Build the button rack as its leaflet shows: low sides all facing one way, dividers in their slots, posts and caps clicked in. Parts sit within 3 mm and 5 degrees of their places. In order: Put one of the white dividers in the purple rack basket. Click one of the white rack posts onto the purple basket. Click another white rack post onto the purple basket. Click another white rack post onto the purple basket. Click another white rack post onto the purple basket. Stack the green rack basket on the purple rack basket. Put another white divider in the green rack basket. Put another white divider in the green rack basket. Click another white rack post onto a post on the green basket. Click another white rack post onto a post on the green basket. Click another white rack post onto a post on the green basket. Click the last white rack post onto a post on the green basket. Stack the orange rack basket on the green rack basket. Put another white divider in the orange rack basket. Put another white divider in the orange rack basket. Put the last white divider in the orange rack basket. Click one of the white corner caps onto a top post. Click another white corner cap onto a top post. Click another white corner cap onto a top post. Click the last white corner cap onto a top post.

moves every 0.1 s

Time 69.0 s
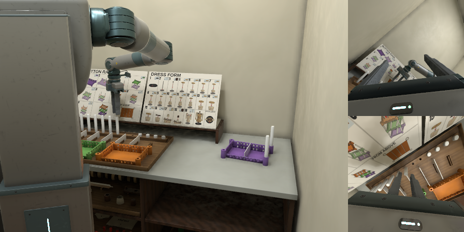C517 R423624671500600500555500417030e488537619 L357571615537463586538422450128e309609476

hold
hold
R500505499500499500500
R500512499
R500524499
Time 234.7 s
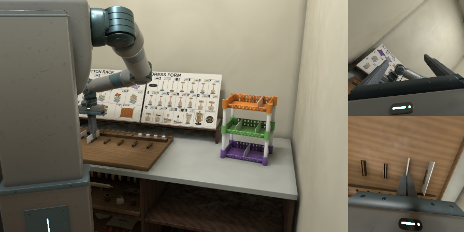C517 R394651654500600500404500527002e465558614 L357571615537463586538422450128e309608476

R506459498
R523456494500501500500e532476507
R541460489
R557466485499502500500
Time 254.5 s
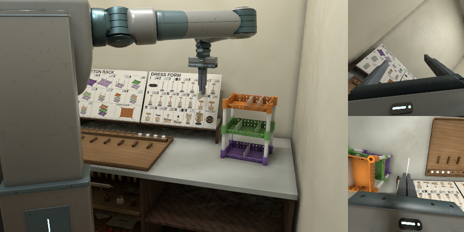C517 R539586623500600500408500539002e562504544 L357571615537463586538422450128e309608477

R566477482500502500500e505490471
R566478482e504493474
R565479482
R562484484500501499500
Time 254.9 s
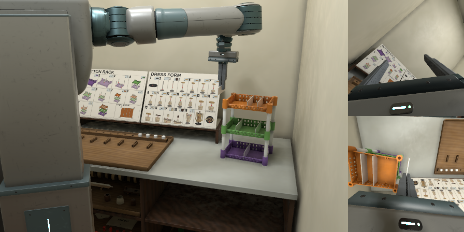C517 R561579618499600500408499540002e564501534 L357571615537463586538422450128e309608477

R557491485500502499500
R549499487
R539505489
R527508492
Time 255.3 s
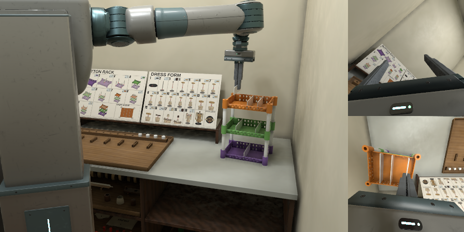C517 R577579614499600500409499542002e564500531 L357571615537463586538422450128e309608477

R517507494
hold
R503501498
hold
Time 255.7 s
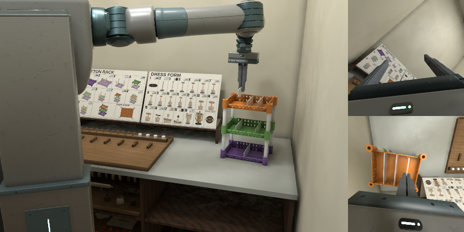C517 R580581614500600500409500542002e564500531 L357571615537463586538422450128e309608477

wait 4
R498498498
R497498498
hold
hold
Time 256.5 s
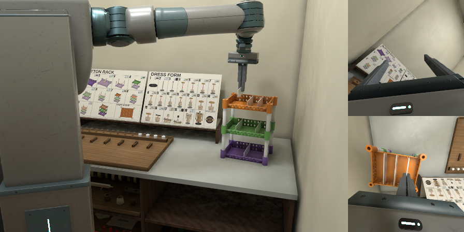C517 R580581613500600500409500542002e564500531 L357571615537463586538422450128e309608476

hold
R499503498
R499507497
R499510497
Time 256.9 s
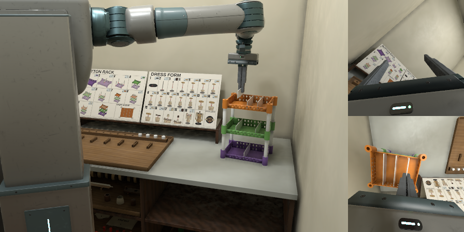C517 R580582613500600500409500542002e564500531 L357571615537463586538422450128e309608476

R499510498
R499509499
R499507500
hold
